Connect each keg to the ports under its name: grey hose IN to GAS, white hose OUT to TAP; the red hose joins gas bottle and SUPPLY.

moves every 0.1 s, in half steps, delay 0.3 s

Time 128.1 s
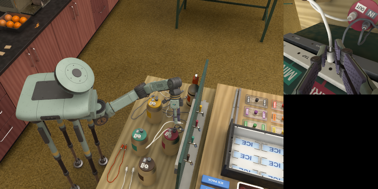C548 R544861512504585447527550582016e490870586

hold
hold
hold
hold
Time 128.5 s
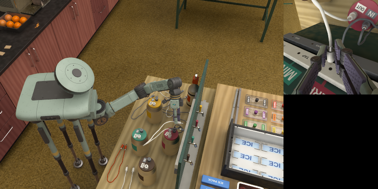C548 R544861512505585447527550582016e490870586

hold
hold
hold
hold
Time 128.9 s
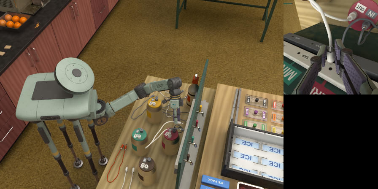C548 R544861512505585447527550582016e490870586

hold
R505500498
R510502495502500501500
R515502493
R521502491
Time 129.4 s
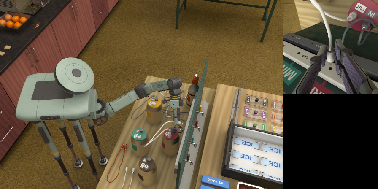C548 R544861512505585447527550582016e490869586

R520502493500502500500
R517500494
R514500497500500500500
R512500496
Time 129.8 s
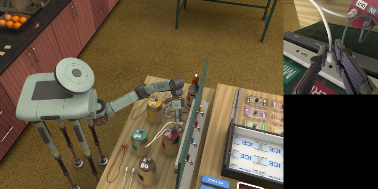C548 R548861510504585448527549583016e491868581

hold
hold
hold
hold
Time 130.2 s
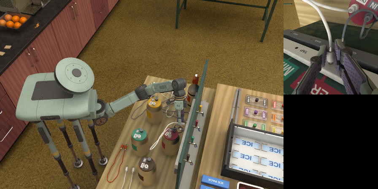C548 R550861510503585448527550582016e491867579

R508502497
R513502494499498497500
R518502492
R523502491498496495500
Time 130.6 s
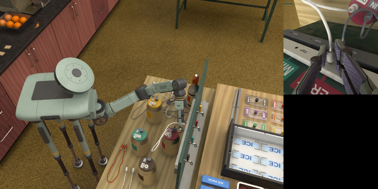C548 R551861510503585448527549582016e491867579

R527502491
R527502491
R528502489497496492500
R530502490
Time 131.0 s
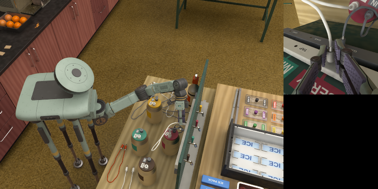C548 R553861509504585448527549583016e491866577

R530504490
hold
hold
hold
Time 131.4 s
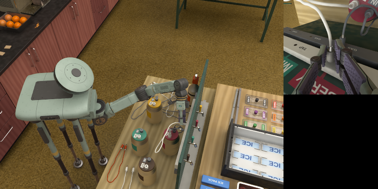C548 R553860509503586448527549583016e491866576

R512502496496496494500
R496502500499498497500
R493502502498500499500
hold
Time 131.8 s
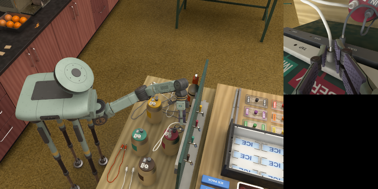C548 R553860509503586448527549583016e491866576

hold
hold
hold
R497500501502500501518
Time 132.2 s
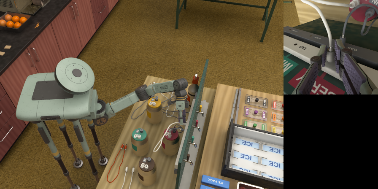C548 R553861509504585447527550582016e491867578

R500498500
hold
R500498500
R498492506
R496486509
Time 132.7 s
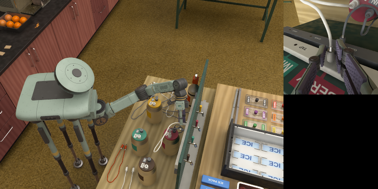C548 R553860509505585448527549583028e491866578

R497480514
R496476516
R497478514
R496482511
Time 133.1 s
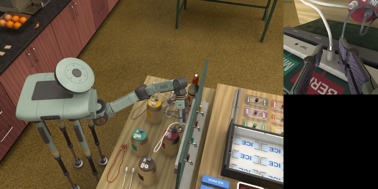C548 R552858510504585448527549583034e490864578

hold
hold
R500500500
hold
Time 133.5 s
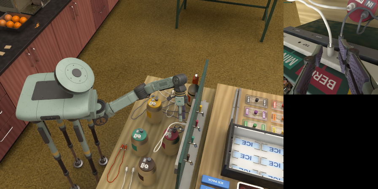C548 R551854513504585448527549583034e489862577

R499496502
R498476512498498499500
R495450524498496499500
R490422537495490496500
R485404544491484495500
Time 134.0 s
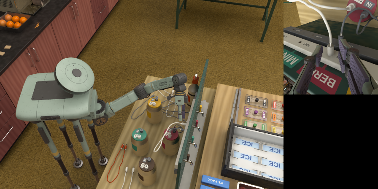C548 R551852514505585447526550583034e489861577

R483400549486478492500
R481402550482474491516
R476406553477468487500
R473412554473462486500
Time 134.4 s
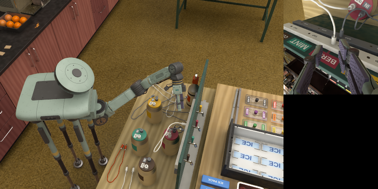C548 R548833523514581443519554582034e483850578

R469424559470456482500
R466438560470452482500
R461458569470446482500e441536610
R457484573474446484500e436544606
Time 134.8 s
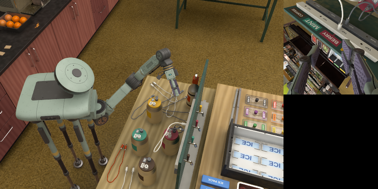C548 R543814535539567437504568574050e473848595

R457516578480450486500
R457542578486456491500
R460564577493464495500
R464574572498472499500
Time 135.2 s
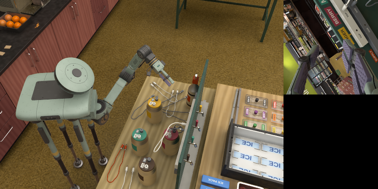C548 R533810551571548448487581557050e459857618

R470582568502480505500
R473588565505486508500
R474592563506488511500
R476594564508490514500
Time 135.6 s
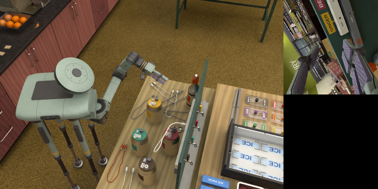C548 R525825567582545465476583550050e444870633

R478594562509494516500e466556521
R480598563510496519500
R482596559510496519500
R482592557510498519500
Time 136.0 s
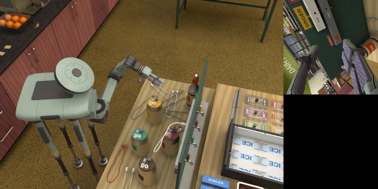C548 R520845581580554474465578552050e434884640

R484594558511498521500
R485598561510498523500
R485598561510498525500
R488596560511500528500
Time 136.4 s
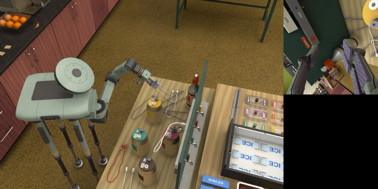C548 R516866594572566479454568557050e426895643

R491594558513500528500e466510504
R491594558511498528500e460498504
R490592560511498528500e471498502
R494594560512498530500e480486501
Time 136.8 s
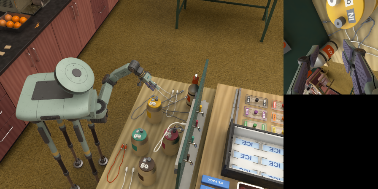C548 R514888607558580485442553562050e419902644

R496594561514496531500e482472502
R497590563514494531500
R500590562514494531500e509474499
R503590559516492532500e513464499
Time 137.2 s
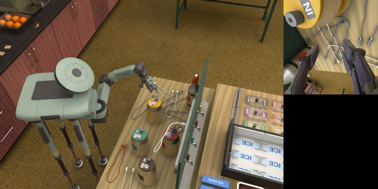C548 R512909621539592494431534564050e413899644

R505580553515490527500e522472498
R506568545513490522500
R508554531511488517500
R507538515507490509500
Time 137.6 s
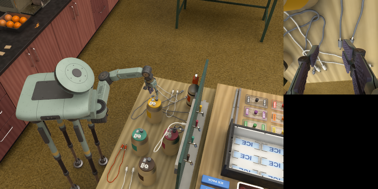C548 R512928634517598505422510562050e416894644

R504520506505494504500
hold
hold
R499518502500500500477
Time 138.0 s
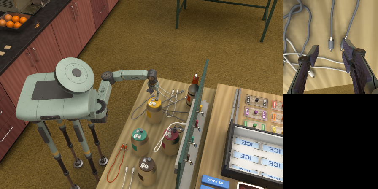C548 R513937638508599511418500557050e421894643

R499538502500502500500
R500552504
R502554505
R503544503
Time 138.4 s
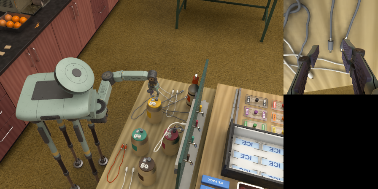C548 R513941639508599511418500557043e421896644

R501530503
R501516503
R502510501
hold
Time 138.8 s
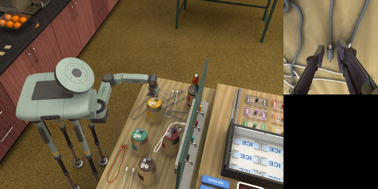C548 R514950640508599511418500558027e420900644

hold
R500498500500500500473
hold
hold
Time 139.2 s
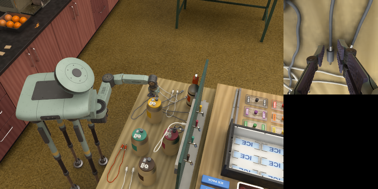C548 R514952640508599511418500558027e420901644

hold
hold
hold
hold
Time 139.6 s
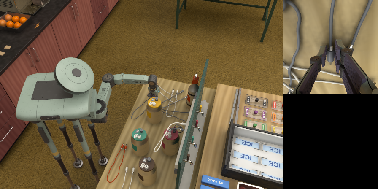C548 R514952640508599511418500558016e420901644

hold
R500488500
R498474499
R495452490
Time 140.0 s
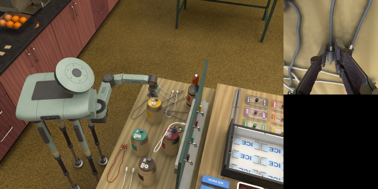C548 R514952640508599511418500558015e420901644

R493430480497498501500
R486414463493496502500
R480408445489494500500e493434495
R476406439487492501500e486420492
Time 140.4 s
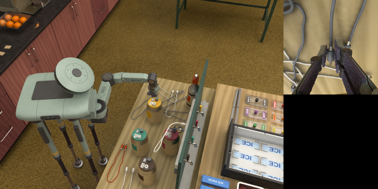C548 R513941638507599511418500557015e420895644

R476406439484490502500e485420488
R476408439480490501500e487440489
R476406439479490498500e488460491
R477410442477490498500e490472494
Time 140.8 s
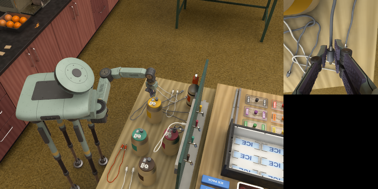C548 R508921625507600503415504552015e418880642

R476414444475490497500
R475410441475492497500
R475408441474494494500
R476406439472494494500
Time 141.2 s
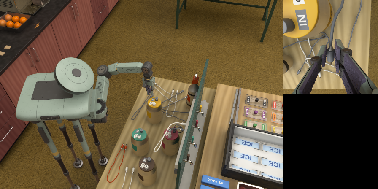C548 R503901612509599487411514544015e415872640

R476408439474496494500
R476410439474500494500e495478492
R473408436474502494500
R473412436474502494500
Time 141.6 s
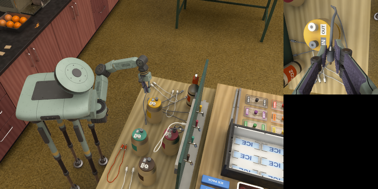C548 R498881599515594470411525537015e414868639

R474412432474504496500
R475416431475508497500
R474420428477508498500
R470426422477510500500
